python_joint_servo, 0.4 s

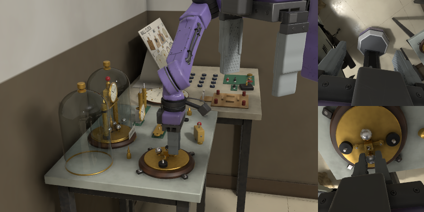R joints 97 73 53 116 -82 -72 104, 404 -330 55, 0 0 -100, -63 -78 0, 18. L joints 142 19 46 82 -8 -99 69, 531 125 414, 0 0 -100, 0 -100 0, 94. Torso joints 819. Base. Camera 836 473 551, -40 -84 -37, -90 44 -2
right.servo_j([1.689, 1.272, 0.917, 2.017, -1.436, -1.264, 1.819])
right.gripper.move(0.018)
left.servo_j([2.482, 0.331, 0.796, 1.423, -0.143, -1.728, 1.207])
left.gripper.move(0.094)
torso.move(0.819)
base.move(0.000, 0.000, 0.000)

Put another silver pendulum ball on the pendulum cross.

right.servo_j([1.677, 1.260, 0.912, 2.005, -1.448, -1.243, 1.816])
right.gripper.move(0.000)
